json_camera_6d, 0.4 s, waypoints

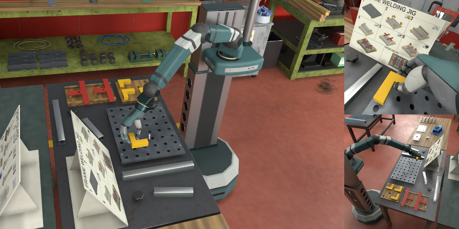R -174 112 1595, 8 95 29, -94 18 -30, 18, tips 15 30 124, 23 64 125, 7 63 125. Base. Camera 1196, 10 -78 -61
{"arm": {"position": [-0.174, 0.112, 1.595], "rotation": [0.339, 0.250, -0.907, -0.937, 0.175, -0.302], "gripper": 0.018, "thumb": [0.015, 0.030, 0.124], "index": [0.023, 0.064, 0.125], "middle": [0.007, 0.063, 0.125]}, "base": [0.000, 0.000, 0.000]}

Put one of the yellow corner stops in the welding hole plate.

{"arm": {"position": [-0.208, 0.146, 1.604], "rotation": [0.322, 0.250, -0.913, -0.944, 0.163, -0.288], "gripper": 0.003, "thumb": [0.019, 0.058, 0.113], "index": [0.022, 0.053, 0.122], "middle": [0.006, 0.050, 0.120]}, "base": [0.000, 0.000, 0.000]}
